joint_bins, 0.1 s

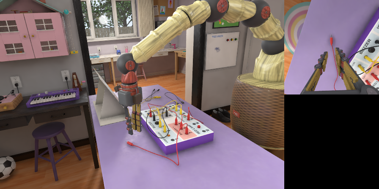R joints -13 51 20 50 0 58 -119, 791 182 100, 0 0 -100, -74 -67 0, 26. Torso joints 262. Base. Camera 799 846 490, -8 -94 -34, -99 10 -6

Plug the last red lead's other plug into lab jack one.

128 129 128 128 128 128 128 49 128 128 128 128
